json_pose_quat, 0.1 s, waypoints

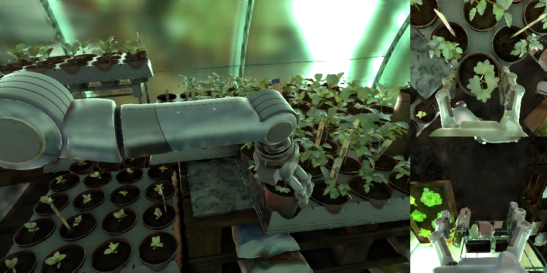R 516 -241 999, 0 0 -100, 0 100 0, 104. L 651 401 919, 33 31 -89, 69 -72 0, 81. Camera 435 -2 1268, 11 89 -45, 99 -14 -4
{"right": {"position": [0.516, -0.241, 0.999], "rotation": [0.000, 0.000, -1.000, 0.000], "gripper": 0.104}, "left": {"position": [0.651, 0.401, 0.919], "rotation": [0.084, -0.903, -0.361, -0.216], "gripper": 0.081}}

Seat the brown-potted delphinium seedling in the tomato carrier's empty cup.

{"left": {"position": [0.651, 0.400, 0.909], "rotation": [0.083, -0.903, -0.361, -0.217], "gripper": 0.076}}
